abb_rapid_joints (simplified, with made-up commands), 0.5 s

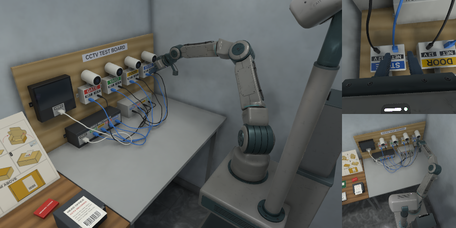R joints 56 46 57 78 -39 26 0, 767 -230 237, 76 2 -65, -3 100 0, 35. Torso joints 422. Base. Camera -84 785 717, 49 -71 -51, -81 -59 3
MoveAbsJ [55.6,46.5,56.6,77.9,-39.0,26.2,0.4], v10, fine, tool0;
g_MoveTo 34.7;
Set_torso [422.5];
Set_base [0.0,0.0,0.0];

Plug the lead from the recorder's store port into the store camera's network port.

MoveAbsJ [67.3,31.1,64.9,96.5,-34.4,23.0,6.2], v300, fine, tool0;
g_MoveTo 59.7;
